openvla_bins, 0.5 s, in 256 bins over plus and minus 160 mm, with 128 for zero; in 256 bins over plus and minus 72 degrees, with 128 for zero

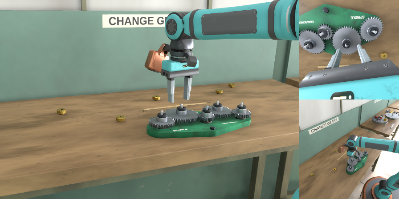R 93 -8 1068, -2 95 30, -86 14 -50, 50. Base. Camera 408, 2 -95 -30

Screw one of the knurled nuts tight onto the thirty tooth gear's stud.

27 129 149 128 122 126 116 128 128 128
